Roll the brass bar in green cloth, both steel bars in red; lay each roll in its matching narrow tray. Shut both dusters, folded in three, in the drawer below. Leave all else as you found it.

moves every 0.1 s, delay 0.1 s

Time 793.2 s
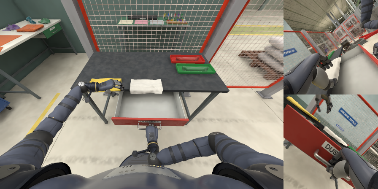C553 R510670305499585553497447585000t516540624i522551626m504547623r488549621l473554609e587616271 L461624353560579515424562481040t515481624i521426625m504426625r488425622l472423609e392604269 E500552

R501500490495500501500
R501500491496500501500
R501500493497499500500
R501500496m501496497
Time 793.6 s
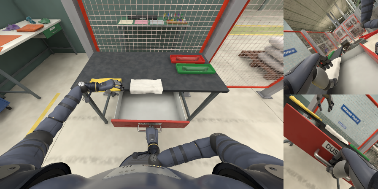C553 R510670301499588547496453588000t516540624i522551626m504547624r488548621l472554609e588616270 L461624353560579515424562481040t515481624i521426625m504426625r488425622l472423609e392604269 E500552

hold
hold
R501499496499500500500
R501499493498500500500
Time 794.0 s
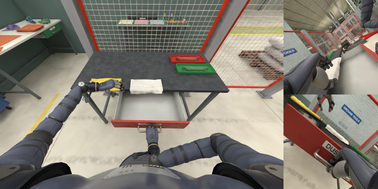C553 R510670301499588547496453588000t516540624i522551626m505546623r488548621l472553609e588616270 L461624353560579515424562481040t515481624i521426625m504426625r488425622l472423609e392604269 E500552

R501499491497500500500
R501499490497500500500e501499501
R501499490497500500500
R501499491496500500500
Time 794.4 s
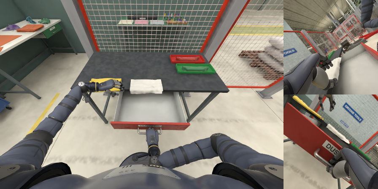C553 R510670297499590543495457590000t516540624i521551626m505546623r488548621l472553609e589616270 L461624353560579515424562481040t515481624i521426625m504426625r488425622l472423609e392604269 E500552

R501499490496500500500
R501499490497500500500
R501499492497500500500t501533483m500498499r500498499l502497499
R502499494
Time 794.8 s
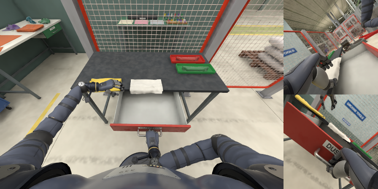C553 R510670293499592538495462592000t516540624i521551626m505546622r488548621l473553609e589616269 L461624353560579515424562481040t515481624i521426625m504426625r488425622l472423609e392604269 E500552

R502499496499500500500
R502499498499500500500
hold
hold
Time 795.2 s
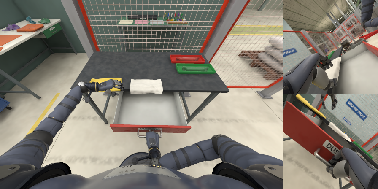C553 R510670293498593537495463593000t516539624i522551626m505546623r488548621l473553609e589616268 L461624353560579515424562481040t515481624i521426625m504426625r488425622l472423609e392604269 E500552

Rt500518493i499490496m500499499r500499500l500499500
Rt499500500i500499500m500499500r500500501l499500500
Rt500498500i500501500m500502500r500502500l500502500
Rt500497500i500503500m500503500r500504500l500502500
R501499499t500497500i500503500m500505500r500504499l500504500
Rt499494499i500510499m500510501r500507500l500508500
Rt499487499i499517497m500513501r500512500l498512500
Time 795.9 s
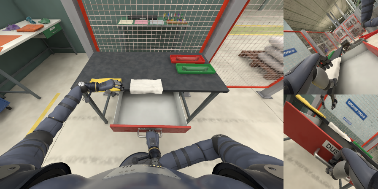C553 R510670293498593537495463593004t516534624i522555627m505552623r488553621l473558609e589616269 L461624353560579515424562481040t515481624i521426625m504426625r488425622l472423609e392604269 E500552

Rt499490500i499516497m500514502r500509500l499511500
Rt499495500i499508499m499511502r500509500l500508500
Ri500501501m499512502r500507501
Ri500498501m499510502
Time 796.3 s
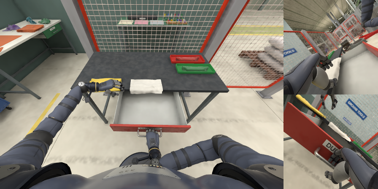C553 R510670292498593537495463593026t515525624i521569625m504564624r488564621l473569609e589616269 L461624353560579515424562481040t515481624i521426625m504426625r488425622l472423609e392604269 E500552

Rm499509501
Ri500499500m500507501
hold
hold
R501492500499499500500m500502500
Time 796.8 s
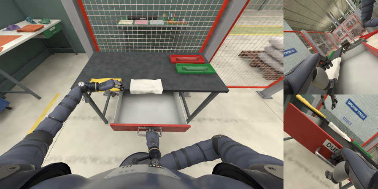C553 R510670292498593537495463593028t515526624i521568625m504570626r488567622l473570609e589616269 L461624353560579515424562481040t515481624i521426625m504426625r488425622l472423609e392604269 E500552

R501484496498499500500m500501500
R501482494498499500500m500499500
R501484494498499500500m500496500e503496504
R501490497
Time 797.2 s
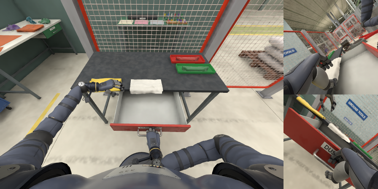C553 R511663290498594535494465593029t515526624i521568625m504571626r488567622l473570609e591615269 L461624353560579515424562481040t515481624i521426625m504426625r488425622l472423609e392604269 E500552

R500497499
R500500499m500498499
hold
Rm500499500
hold
R499496500497499500500t500491500i500509500m500510500r500510500l500509500 L501500500500498500500t500508500i500492500m500492500r500492500l500493500
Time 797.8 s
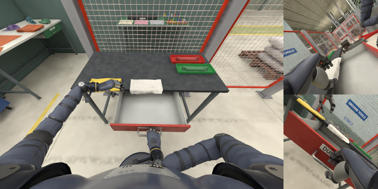C553 R511662290498594534493466594027t515526624i521568625m504567625r488567622l473570609e591615270 L461624353560579515424562481040t515481624i521426625m504426625r488425622l472423609e392604269 E500552

R498488499493497499500t500486500i500514500m500515500r500514500l500512500 L501501500500495499500
R497481500490496499500m500513500r500513500 L502502500501492498500i500494500
R495476501488496499500l500506500 L503502500501490498500
R494472503487495498500l500504500e499490518 L505504500501488498500
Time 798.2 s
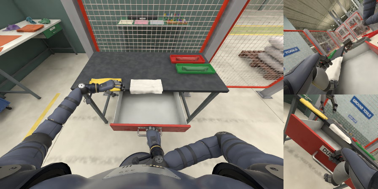C553 R510656289498597523489477597052t515513624i521580625m504581625r488581622l473581609e593612273 L461625353560577521427563475055t515488624i521418625m504418625r488418622l472416609e391606265 E500552

R493469505487494498500e496488522 L507506501501486497500
R494474510490494499500 L508507502502485497500
R498484515495495499500 L509507502502484497500
R502492525500497500500 L511508503502484498500
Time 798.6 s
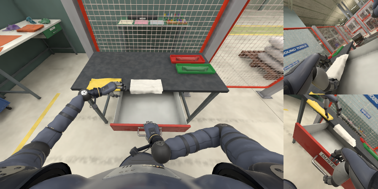C553 R507645291498600507481493598055t515512624i521581625m504582625r488582622l473584609e592608279 L464627354558575533435566463055t515489624i521418625m504418625r488418622l472416609e391609259 E500552

R505495538503498501500 L513508503502485498500
R508497545506498501500e517480509 L512508504502485498500
R509499544507498502500e517481506 L511509505501486498500
R511500541509499503500e517484501 L512508504502487498500e512511494
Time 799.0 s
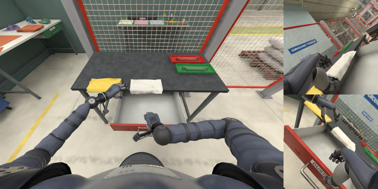C553 R510642309498599512476488596055t515512624i521581625m504582625r488582622l473584609e599599284 L469631357549572549449570449055t515489624i521418625m504418625r488418622l472416609e393612254 E500552

R514500539512499503500 L513507503502488499500e533527485
R517500538514499504500 L513508504502488499500e551535478
R520500538515500504500 L511509505501487500500e559533476
R520501538515500504500 L511511505501487500500e561526478
